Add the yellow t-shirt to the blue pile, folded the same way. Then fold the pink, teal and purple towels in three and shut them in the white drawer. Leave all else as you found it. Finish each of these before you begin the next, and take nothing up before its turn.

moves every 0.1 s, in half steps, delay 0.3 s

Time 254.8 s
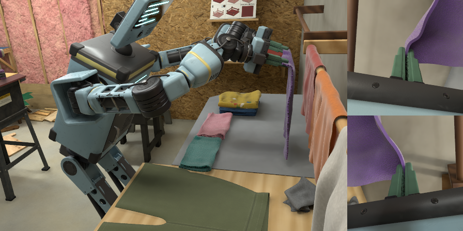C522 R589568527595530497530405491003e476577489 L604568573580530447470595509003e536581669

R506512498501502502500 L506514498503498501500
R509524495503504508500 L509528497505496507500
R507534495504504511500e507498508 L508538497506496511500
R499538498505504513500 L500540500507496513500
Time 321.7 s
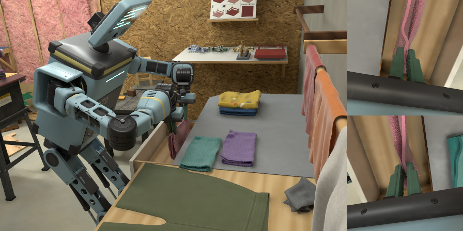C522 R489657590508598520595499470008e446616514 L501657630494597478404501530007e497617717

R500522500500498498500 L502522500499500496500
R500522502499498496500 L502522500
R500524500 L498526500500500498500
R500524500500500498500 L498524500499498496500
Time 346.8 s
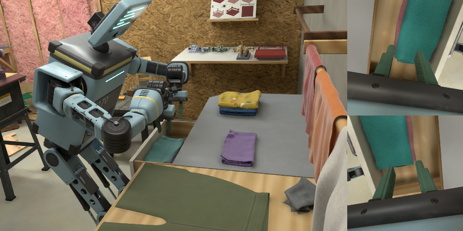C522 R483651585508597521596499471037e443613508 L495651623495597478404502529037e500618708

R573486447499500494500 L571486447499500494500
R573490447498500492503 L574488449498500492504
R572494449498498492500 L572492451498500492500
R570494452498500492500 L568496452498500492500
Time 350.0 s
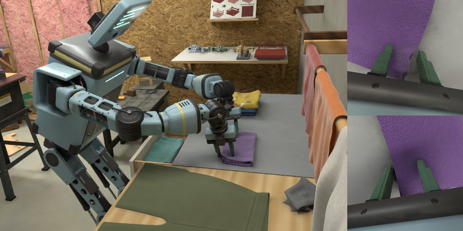C522 R540663546522596518595483472043e453611521 L551663585509596473406517528043e504615664

hold
hold
R500510500499502502494 L498510500500502502494
R501510498 L500510500
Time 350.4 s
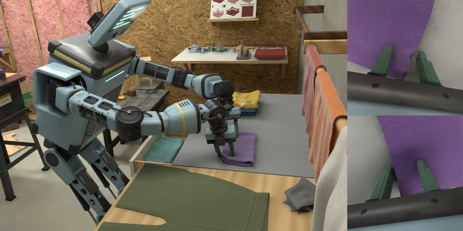C522 R540663546522596518595484472043e454611521 L551663585509596473405517528043e504615664

R505508497500500500493 L504508499502500501489
R505506497 L506506499
R505508497500500502492 L506508499500500502492
R505508497 L508508500
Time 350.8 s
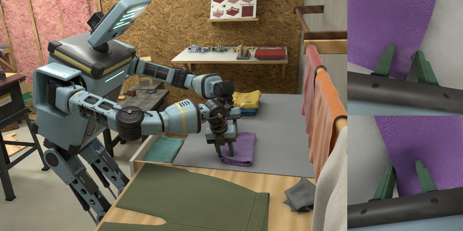C522 R541664546522596517595484472031e454611522 L552663585509596473406517529031e504615663

R506508499500500502493 L506508500500500500494
R505508497 L508508498
R505508497500500500493 L508508500502500501492
R507508496 L508508500
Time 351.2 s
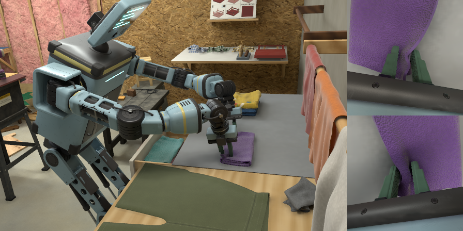C522 R542663546522596518595484472019e455610523 L552663584509596473406517529019e504614662

R507510496499500502493 L508510500500498502495
R507508496 L508508500
R505508495500502502495 L509510502
R507508494500502500495 L509510502502500500500
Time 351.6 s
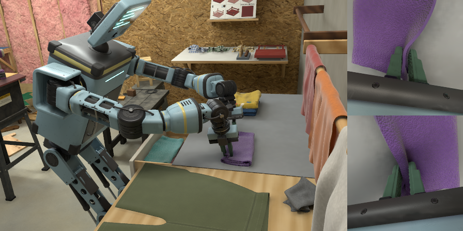C522 R543663546522596518595484472009e456610524 L554662584509596473406516529009e504613661

R507510494 L509510502
L507508502
hold
R501508496
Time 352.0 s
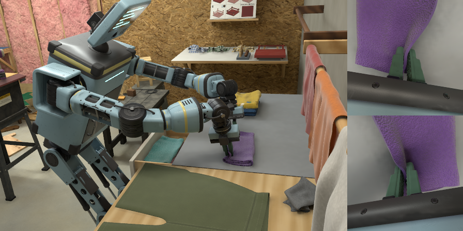C522 R544663545522596518594484471008e456609525 L554662584509596473406517529008e504613660

L505508503
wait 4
R500498498499500502500 L503498503
R498486499 L501486504502498501500
R496476499500498502500 L497478505
R494470501500498502500 L493472506502498501500
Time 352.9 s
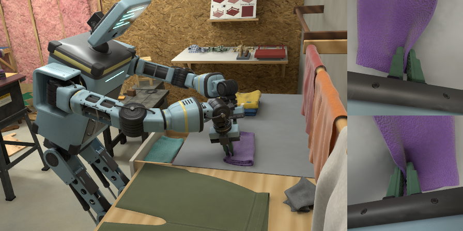C522 R544662545522596518594484472008e456609525 L555662583508596473406516529008e504613660

R490466502 L491468506
R488464503499498502500 L491466506500498502500
R487464505 L489466505500498502500
R487464507500498502500 L487466507502498501500
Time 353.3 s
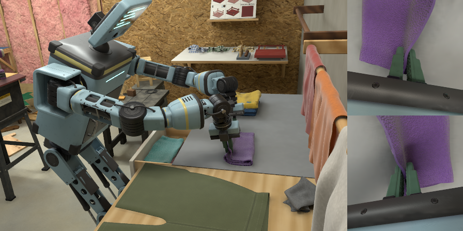C522 R543657546520596518595485473007e456606524 L554656584508596475405515528008e505611661

R483466508501500504500 L484466510502498501500
R480464511501500504500 L480464511
R475462515 L475462516501500504500
R471460517501500504500 L472460519
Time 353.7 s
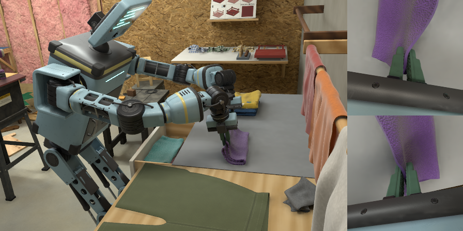C522 R540649547519597518596486474007e455604522 L551649586507597475405514526008e506608664

R468460520 L468460520501500504500
R465464523501500504500e491484482 L465464523501500504500
R462470528501500504500 L461470526501500506500
R460476529501500504500 L460476529e504496534
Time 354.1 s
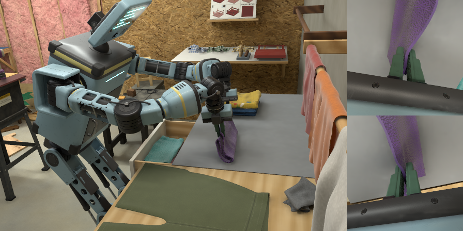C522 R535640551517597518596489473007e453601518 L546640589506597476404512526008e507607669

R460486530501500506500 L462486530503500503500
R460496530 L462494530503500503500
R459500533501500504500 L459500533501502506500
R457500535501500504500 L457500535
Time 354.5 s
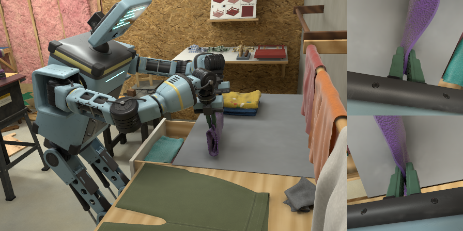C522 R527634556515597519596491473007e451600514 L537634595503597476404510526008e508607677

R456500540501500506500 L458502539501500504500
R455500542 L459500541501500506500
R455500542501502504500 L457500542501502506500e497500546
R455500542501502504500 L457500542e498486552
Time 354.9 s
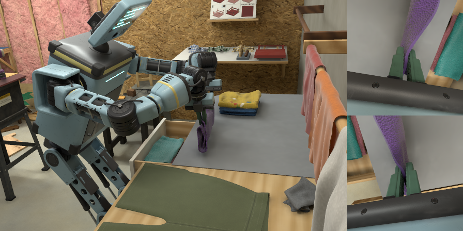C522 R516634565512597519596494473007e450602513 L527634604501597477404507527008e507610685

R455500542501500506500 L459500541501502504500e496488549
R457500542501500506500 L461498541e492496543
R460502539 L462500538501502506500
R462502536503502503500 L463500534
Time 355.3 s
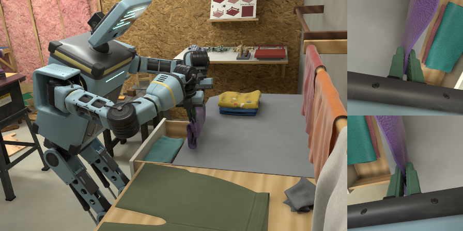C522 R508634573510598520596496472007e449604513 L519634612498597478404505528008e507609696

R465500531503502503500 L466500531503500503500
R468500529501500504500 L468500529503500503500
R471502526501500504500 L471502524501502504500
R475504523e503498503 L476506520
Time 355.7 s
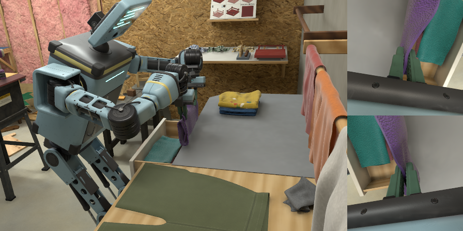C522 R499634581508597521596498471007e450605514 L511634620495598478404502529008e505609703

R478514518 L480514517
R479522515500500502500 L480524517
R481532513 L481532515
R483536513 L485536514
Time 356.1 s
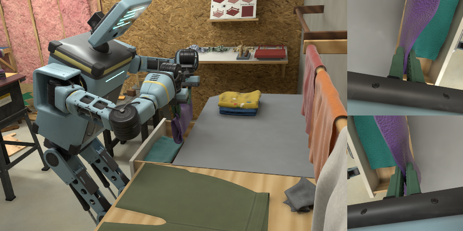C522 R493635587507597521596500471007e450606514 L505635625494598479404500529008e503611708

R486536510 L486536510
R486534510500502502500 L488536509
R489532507 L490532509
R491528506 L492528508
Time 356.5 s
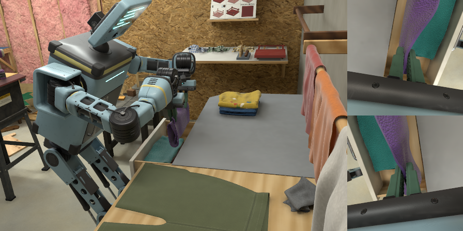C522 R490642590506598521596500471007e449610515 L501642628494598479404500529008e500614713

R495518503 L495516505
L498506500
hold
L500500500
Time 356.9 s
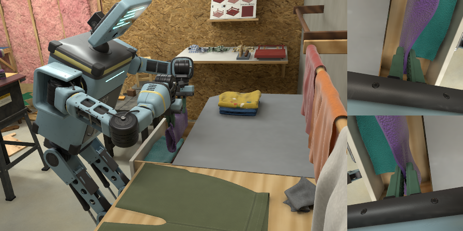C522 R487648591506598521595501470007e448614515 L499648630493598479404500529008e498617715

hold
hold
hold
hold
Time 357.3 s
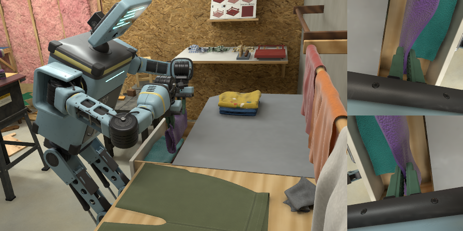C522 R487648591506598521595501470007e448614515 L499648630494598479404500529008e498617715

hold
hold
hold
hold
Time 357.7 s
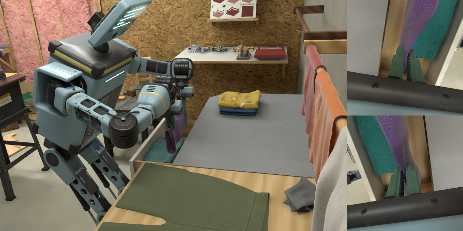C522 R487648591506598521595501470007e448614515 L499648630494598479404500529008e498617715

hold
R498504500500500500500 L500506502
R499510502500500498500 L500512502
R500516502 L500516502500502498500
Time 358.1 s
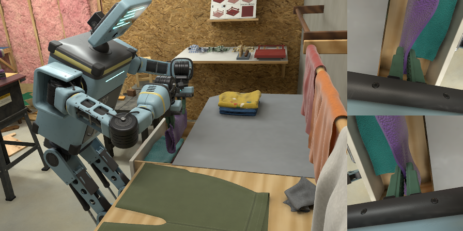C522 R487648591506598521595501470007e448614515 L499648630494598479404500529008e498617715

R500516502500500498500 L500516502
R499516502500500498500 L499518502500500498500
R499518502500500498500 L499518502500500498500
R498520500500500498500 L499520502500500498500
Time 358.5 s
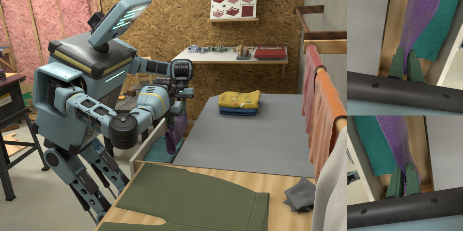C522 R487651592507598521596499470007e448615515 L499651630494598479405501530008e497618716

R496522501501500498500 L499522502500500498500
R496522501501502498500 L495524503
R494522501 L495524503
R494524501 L493524504
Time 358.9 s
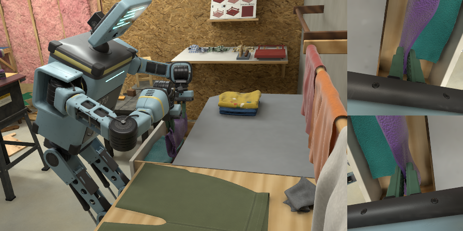C522 R487655592509597520596497471007e446618515 L499655630496597478405502530008e496620717

R492526502 L492524502
R490526502 L492524502
R490524502 L490524502
R488524503500500502500 L489526505
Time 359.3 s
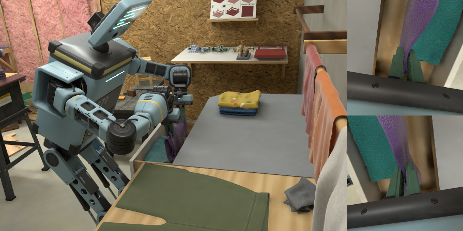C522 R486660593510597521595497470007e445621515 L498660631496597478405503530008e494622719

R486524503 L487524505500500502500
R486524503501500504500 L487524505
R484524504 L485524506500500502500
R484524504501500504500 L483524506503500503500
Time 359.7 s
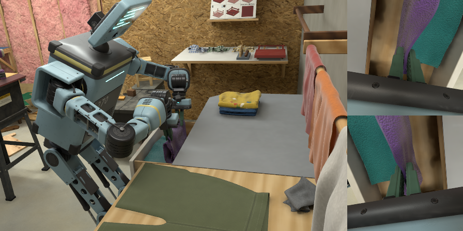C522 R483666593509597521595497470007e443624515 L495666632495597478405502530008e492624720

R483522506 L483522506503500503500
R483522506501500506500 L483522506501502506500
R483522504502500508500 L483522506501502506500
R483520504502500508500 L483522506501500506500e497502503
